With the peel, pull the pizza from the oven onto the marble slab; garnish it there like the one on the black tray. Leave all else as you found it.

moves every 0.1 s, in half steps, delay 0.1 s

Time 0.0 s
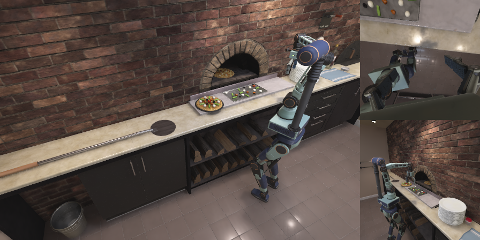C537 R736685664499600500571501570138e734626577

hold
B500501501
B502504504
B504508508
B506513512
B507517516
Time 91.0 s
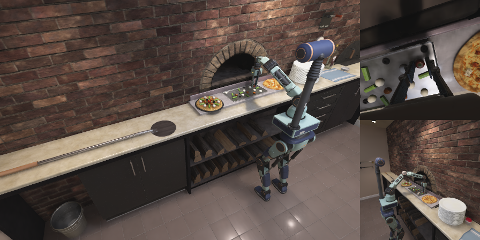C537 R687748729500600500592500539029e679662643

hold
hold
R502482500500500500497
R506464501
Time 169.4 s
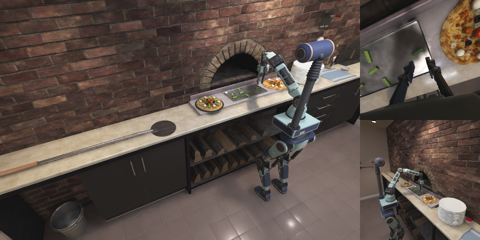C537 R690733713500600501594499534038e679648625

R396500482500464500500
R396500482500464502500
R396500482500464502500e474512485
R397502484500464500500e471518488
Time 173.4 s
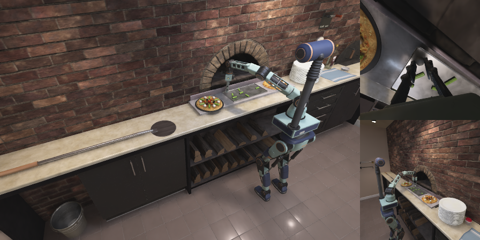C537 R612738701499600503529497596026e662666625

R592474530
R601492535498500498500e529466502
R601498535e526474507
R601500535e529476511
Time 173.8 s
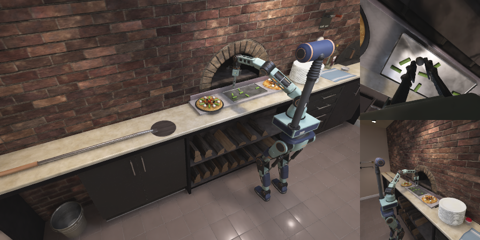C537 R632733708498600502529498596026e668657625

R601498535e531480514
R601498535e532482518
R601500537500500498500e531484522
R601500535e532488526
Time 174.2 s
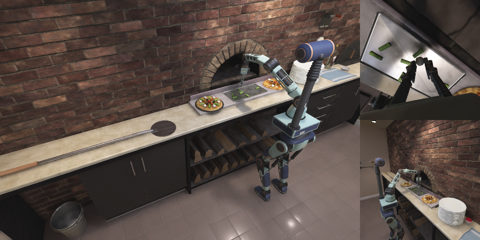C537 R654733715498600502529498596026e676653629

R603500534e532492528
R601500535e533496530
R601500537498500498500e533500534
R601500535e534502536
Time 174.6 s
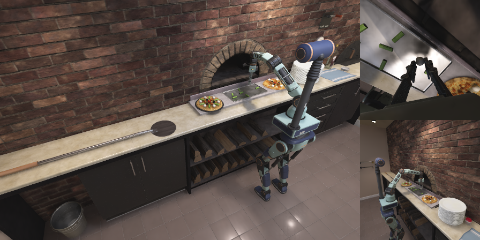C537 R677733722499600501529499596026e683652636

R601500535e535504534
R601500535e538506535
R599500535e539508539
R601502535e541512541
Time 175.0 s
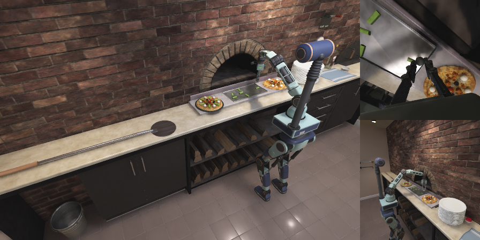C537 R699733730499600500529500596026e692653644

R601504535500502498500
R594520532
R583536528
R555546519
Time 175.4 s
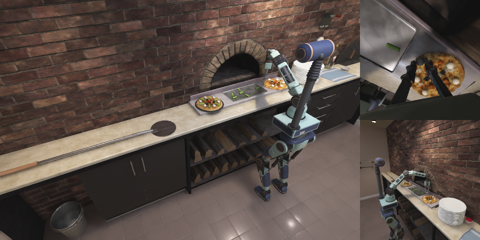C537 R720736737500600500529500596026e701658653

R524544507
R504528501
R500512500500500500508
hold
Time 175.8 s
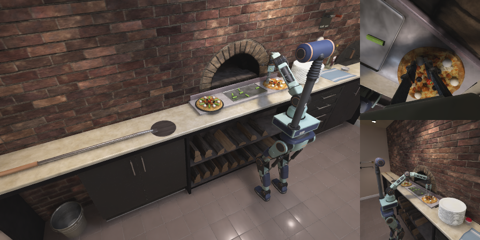C537 R725744739500600500529500596026e702660655

hold
hold
hold
hold
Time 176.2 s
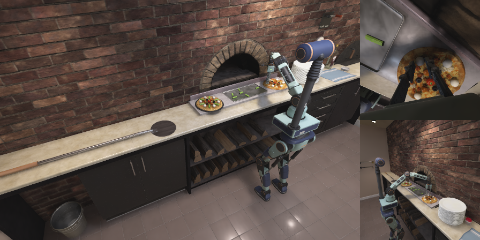C537 R725744739500600500529500596034e702660655

R498482498
R491466494500500500494e491488487
R473454479500508500500e480478473
R453454461500516500500e471466457
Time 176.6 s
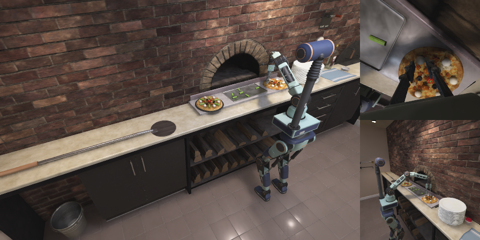C537 R724739738500600500530500595028e700657652

R436468448500520500500e460462443
R426484439500524500500
R422496436500526498500
R424498436500526498500
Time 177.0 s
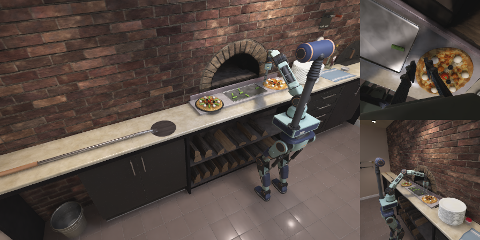C537 R709733726499600501545500589028e691649639

R421500434498528500500
R422500436498530500500e463484440
R421500434498530500500e463488438
R421498434500528500500e469488437
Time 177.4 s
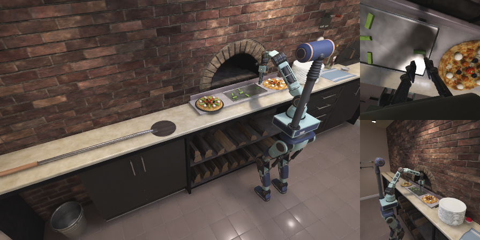C537 R692733712500600501564500577028e683644624

R422498436500528500500
R422500436498528500500
R422500436498528500500
R422502436500528500500e474498444
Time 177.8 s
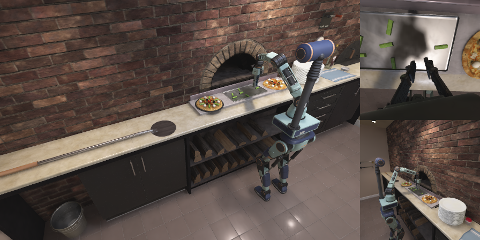C537 R675733698500600500579500562028e679641611

R424510438500524500500e473504448
R431520443498522500500e475508456
R454528462498516500500
R476532480500510500500
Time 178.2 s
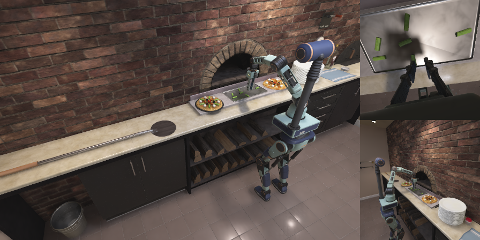C537 R659736685500600500588500547028e673643601

R490522492
R497508496498502500500
hold
hold
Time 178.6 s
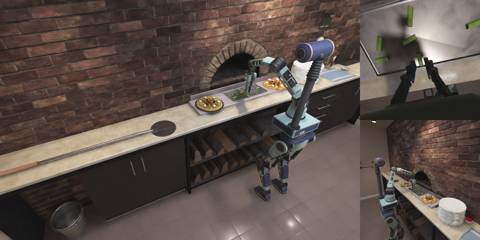C537 R657740684500600500590500544028e672644601

R500516500
R500534500
R500540500
R500532500
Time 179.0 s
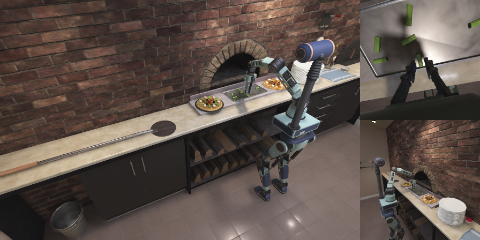C537 R657744684500600500590500544028e670645602

R500520500
R500508500500498502484
R500502500
R500502500500500500500
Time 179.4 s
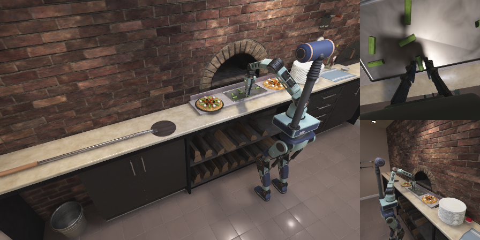C537 R657748684500600500590501544028e670646603

hold
R500500500
hold
hold
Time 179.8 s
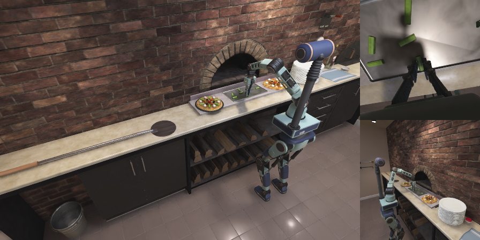C537 R657748684500600500590500544015e670646603

hold
hold
R500482502
R505460505
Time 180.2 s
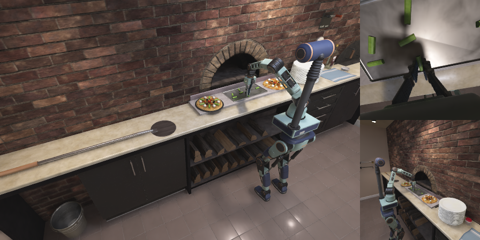C537 R657748684500600500590500544014e670646603

R517440515500496500500e518484498
R535434532500490500500e520486510
R555448550500488500500
R570472565500488500500
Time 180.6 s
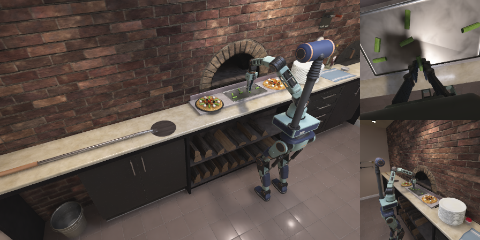C537 R662735689500600500587500548014e675642606

R576490570500486500500
R580498574500486500500e515512566
R580502572500486500500e516518568
R578502572500484500500e520520569
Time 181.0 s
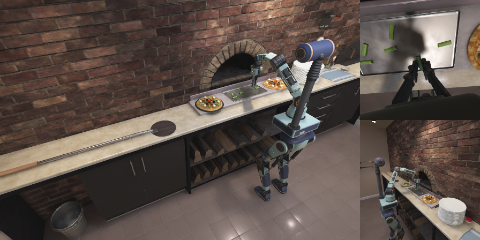C537 R680733704500600500582500557014e679645620

R578500572500484500500
R580500572500486500500
R580502572502486500500
R578502572502484500500
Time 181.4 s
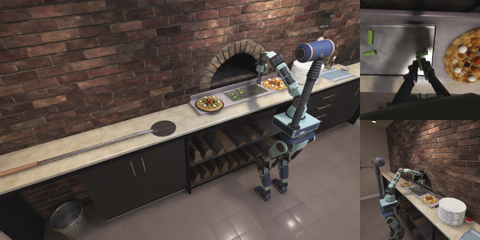C537 R697733720500600499575501566014e687650636

R577500570502484500500e539534570
R580500572502486500500e543540571
R578504572500488500500e553544571
R576508570500488500500e561548569
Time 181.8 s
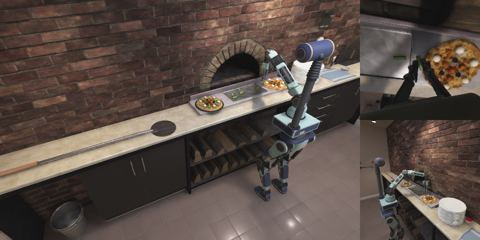C537 R715733735500600499567500574014e697659652

R570526565502488502500e557552562
R560546553502488502500
R537552533
R515548515
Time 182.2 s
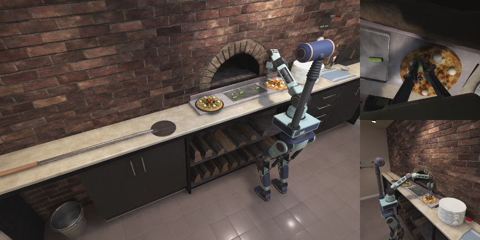C537 R729740748500600499560501580014e708670664

R501528504
R500512500502500500506
hold
hold
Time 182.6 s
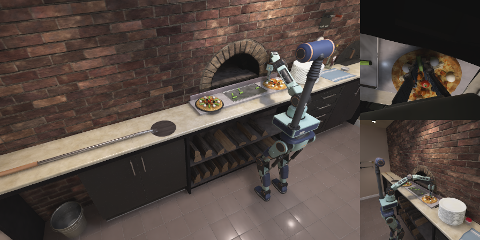C537 R730745749500600500560500580017e708671664

hold
hold
hold
R498482500
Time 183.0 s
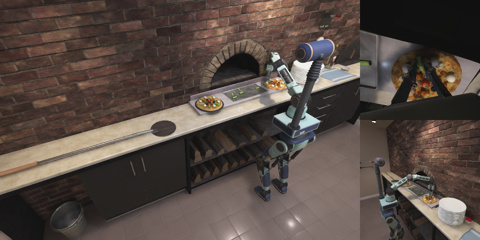C537 R730745749500600500560500580020e707671664

R489462498500502500508
R467446486500508500500
R442444475500516500500
R419462465500520500500
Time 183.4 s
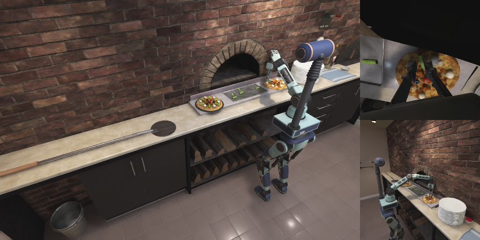C537 R725737747500600500563500578028e704665660

R408484461500522500500e436474456
R400496459500524500500e433478452
R400498459500524500500e439482451
R404498458500524500500e446486454
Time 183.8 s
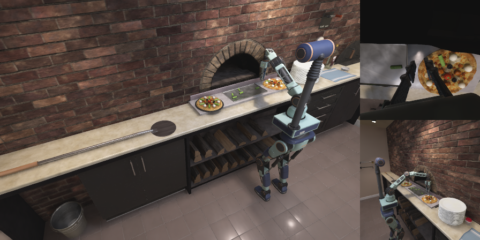C537 R705733739499600501576500566028e691660650

R402500459500526502500e448488453
R400500459500526502500e452492453
R400500459500526500500e454496456
R402500459500526500500e457500458
